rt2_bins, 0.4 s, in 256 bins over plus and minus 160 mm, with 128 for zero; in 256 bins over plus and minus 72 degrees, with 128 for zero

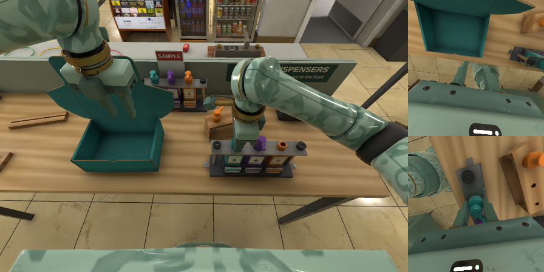R 403 -94 948, 0 1 -100, 100 -2 0, 31. L 416 192 1060, 0 0 -100, -9 -100 0, 36. Base. Head 0 55. Camera 142 0 1354, 57 0 -82, 0 -100 0

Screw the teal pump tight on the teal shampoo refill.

0 128 128 127 128 128 53 254 128 128 128 128 128 128 172 128 128 128 128 128
